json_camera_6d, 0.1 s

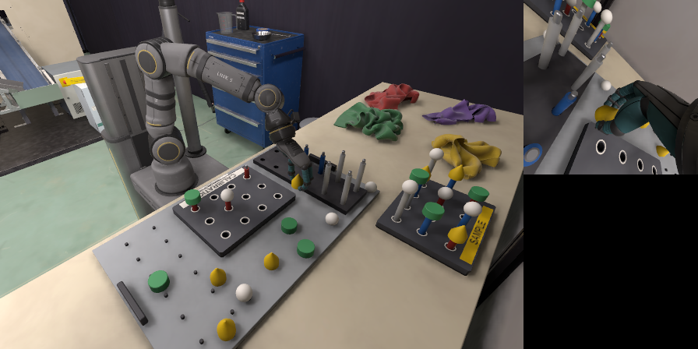R 93 19 687, 2 79 61, 57 50 -66, 26, tips 13 19 105, 20 58 105, 5 58 105. Base. Camera 514, -1 -79 -61
{"arm": {"position": [0.093, 0.019, 0.687], "rotation": [0.824, -0.357, 0.440, 0.566, 0.497, -0.658], "gripper": 0.026, "thumb": [0.013, 0.019, 0.105], "index": [0.020, 0.058, 0.105], "middle": [0.005, 0.058, 0.105]}, "base": [0.000, 0.000, 0.000]}

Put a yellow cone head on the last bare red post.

{"arm": {"position": [0.033, -0.013, 0.708], "rotation": [0.755, -0.407, 0.514, 0.656, 0.460, -0.598], "gripper": 0.012, "thumb": [0.014, 0.025, 0.103], "index": [0.019, 0.055, 0.104], "middle": [0.005, 0.055, 0.105]}, "base": [0.000, 0.000, 0.000]}
